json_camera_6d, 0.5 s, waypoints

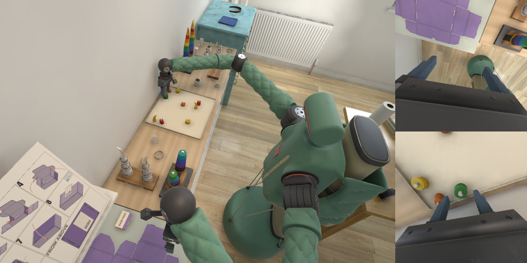R -219 -274 1548, -10 63 77, -44 67 -60, 56. L -68 311 715, -10 63 77, 23 -74 63, 110. Base. Camera 1102, 10 -63 -77
{"right": {"position": [-0.219, -0.274, 1.548], "rotation": [0.891, 0.399, -0.215, -0.443, 0.665, -0.601], "gripper": 0.056}, "left": {"position": [-0.068, 0.311, 0.715], "rotation": [-0.968, -0.239, 0.073, 0.230, -0.738, 0.635], "gripper": 0.110}, "base": [0.000, 0.000, 0.000]}

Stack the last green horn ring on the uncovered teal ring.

{"right": {"position": [-0.223, -0.251, 1.578], "rotation": [0.895, 0.393, -0.209, -0.435, 0.669, -0.602], "gripper": 0.056}, "left": {"position": [-0.068, 0.311, 0.715], "rotation": [-0.968, -0.239, 0.073, 0.230, -0.738, 0.635], "gripper": 0.110}, "base": [0.000, 0.000, 0.000]}
